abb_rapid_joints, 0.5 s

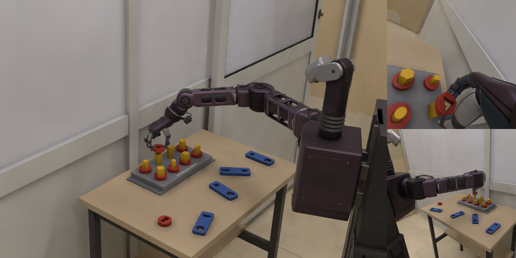R joints 88 53 -95 67 102 -48 -18, 619 -301 96, 0 0 -100, 89 46 0, 39, tips 12 12 105, 20 63 105, 5 63 105, -8 36 47, -19 36 42. Torso joints 602. Base. Camera 111 1399 1051, 20 -87 -44, -97 -24 5
MoveAbsJ [88.4,52.7,-95.3,66.9,102.2,-47.9,-17.6], vmax, fine, tool0;
g_MoveTo 38.7;
Set_thumb [12.4,11.8,104.6];
Set_index [20.2,63.4,105.4];
Set_middle [5.3,62.9,105.2];
Set_ring [-8.2,36.3,46.6];
Set_little [-18.5,35.6,42.3];
Set_torso [601.6];
Set_base [0.0,0.0,0.0];

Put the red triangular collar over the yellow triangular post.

MoveAbsJ [88.1,52.8,-96.8,68.9,98.3,-45.5,-13.6], vmax, fine, tool0;
g_MoveTo 23.6;
Set_thumb [12.8,22.3,103.5];
Set_index [19.6,58.4,104.7];
Set_middle [5.2,57.8,104.1];
Set_ring [-8.2,36.4,46.4];
Set_little [-18.2,35.7,42.2];
